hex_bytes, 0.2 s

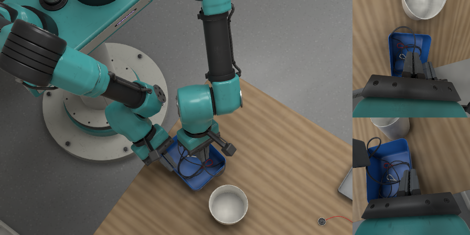R -108 1501 412, 55 66 -51, -74 9 -67, 2. L -23 1448 424, 6 93 -36, -79 -18 -58, 2. Camera 2354, -6 94 34, 100 6 0

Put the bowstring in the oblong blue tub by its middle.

800800800800800800FFF7DE7B38F37F97CB7BBF8A
